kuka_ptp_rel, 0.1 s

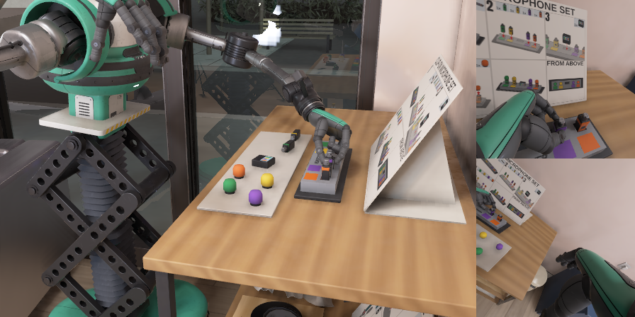R joints -36 77 87 111 90 -98 8, 349 -483 1198, 0 0 -100, 100 0 0, 96, tips 15 -12 123, 21 106 124, 4 106 125, -13 107 122, -28 104 102. L joints 78 17 -89 68 -121 25 -101, 639 -105 917, 1 -71 -71, -100 1 -2, 7, tips 16 -31 124, 15 -61 125, 7 -45 62, -10 -42 56, -22 -42 51. Torso joints 269. Base. Camera 742 -1196 1312, -27 90 -34, 96 28 -1

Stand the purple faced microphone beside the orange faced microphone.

L: PTP_REL {A1 0.05, A2 0.09, A3 0.03, A4 0.14, A5 0.01, A6 0.08, A7 0.03}
L: GRIP(0.0)
L: SET_thumb({thumb_x 0.0, thumb_y 7.0, thumb_z 2.0})
L: SET_index({index_x -1.0, index_y -6.0, index_z 2.0})
